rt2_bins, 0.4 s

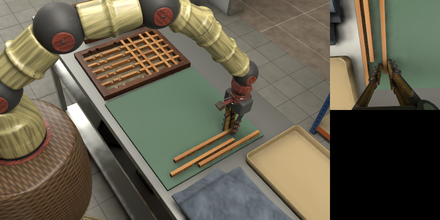R 627 -348 38, 1 -1 -100, 30 95 0, 18. Base. Camera -195 -665 1056, 53 41 -74, 64 -77 3

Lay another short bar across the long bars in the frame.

0 125 129 150 128 128 128 220 128 128 128
